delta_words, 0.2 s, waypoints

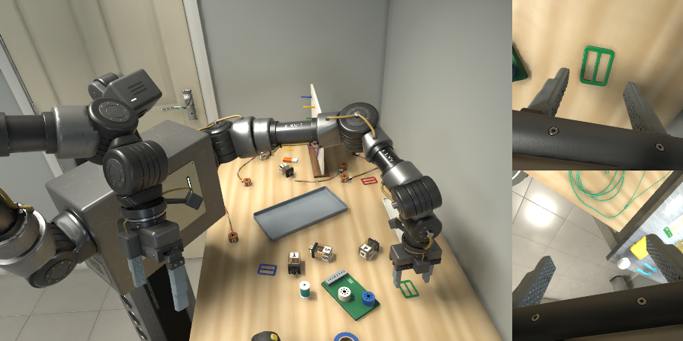R -216 491 407, -1 94 -34, 76 -21 -61, 110. L 313 833 660, 3 100 2, 99 -3 11, 66. Base. Camera 879, -6 56 83, 99 11 0

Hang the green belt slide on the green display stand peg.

R left 1 L left 1 down 2 near 1 tipnear 1 ccw 2 tipleft 1 B500500500
